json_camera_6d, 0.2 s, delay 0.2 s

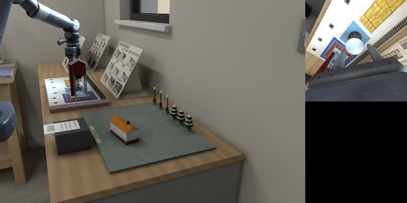R -422 -180 1395, 0 94 33, 11 -33 94, 68. Base. Camera 452, 1 -94 -33
{"arm": {"position": [-0.422, -0.180, 1.395], "rotation": [-0.994, -0.035, 0.100, 0.106, -0.330, 0.938], "gripper": 0.068}, "base": [0.000, 0.000, 0.000]}

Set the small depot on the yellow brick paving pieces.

{"arm": {"position": [-0.327, -0.194, 1.376], "rotation": [-0.972, -0.077, 0.220, 0.234, -0.321, 0.918], "gripper": 0.068}, "base": [0.000, 0.000, 0.000]}
